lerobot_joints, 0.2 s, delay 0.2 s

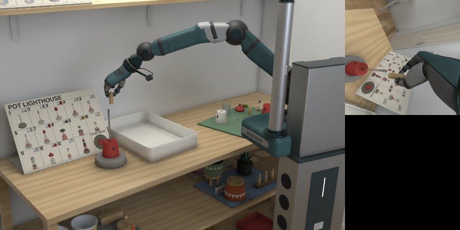R joints -63 40 69 24 -47, 409 657 308, 54 8 -84, -16 99 -1, 5, tips 16 33 124, 15 61 125, 6 45 63. Torso joints 610. Base. Camera -1275 1140 833, 86 -39 -33, -41 -91 0
{"j1.pos": -63.1, "j2.pos": 39.8, "j3.pos": 68.8, "j4.pos": 23.8, "j5.pos": -47.2, "grip.pos": 5, "thumb_x.pos": 15.8, "thumb_y.pos": 33.1, "thumb_z.pos": 124.3, "index_x.pos": 15.4, "index_y.pos": 60.9, "index_z.pos": 125.4, "middle_x.pos": 6.3, "middle_y.pos": 45.2, "middle_z.pos": 62.7, "t1.pos": 610.3, "forward.pos": 0.0, "left.pos": 0.0, "turn_left.pos": 0.0}

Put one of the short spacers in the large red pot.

{"j1.pos": -64.1, "j2.pos": 42.4, "j3.pos": 66.5, "j4.pos": 23.0, "j5.pos": -47.0, "grip.pos": 0, "thumb_x.pos": 17.0, "thumb_y.pos": 41.8, "thumb_z.pos": 122.0, "index_x.pos": 16.3, "index_y.pos": 52.9, "index_z.pos": 122.6, "middle_x.pos": 6.2, "middle_y.pos": 45.2, "middle_z.pos": 62.6, "t1.pos": 610.3, "forward.pos": 0.2, "left.pos": 0.0, "turn_left.pos": 0.0}
